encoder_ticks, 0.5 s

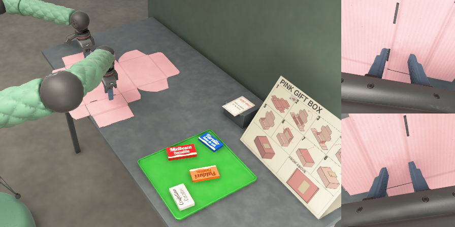R joints 115 30 -122 103 -70 62 -117, 766 -62 47, 0 9 -100, 0 100 9, 40. L joints 90 52 -89 107 93 -86 55, 764 241 47, 0 -9 -100, 0 100 -9, 40. Torso joints 503. Base. Camera 438 -1348 1077, 33 67 -66, 90 -45 -1
3361,2387,655,3225,1256,2758,713,40,3077,2638,1030,3260,3105,1070,2671,40,503,0,0,2048

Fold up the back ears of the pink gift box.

3342,2378,652,3222,1241,2746,718,40,3058,2645,1026,3261,3090,1084,2669,40,503,0,0,2048
